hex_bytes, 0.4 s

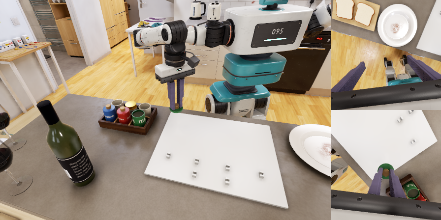R 22 395 554, 1 100 0, -88 0 -48, 20. L 625 210 542, 0 100 0, -99 0 -14, 128. Base. Camera 1445, -3 60 80, 100 5 0

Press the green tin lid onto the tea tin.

544BBA810800800800EC4800800800800800800000800800800
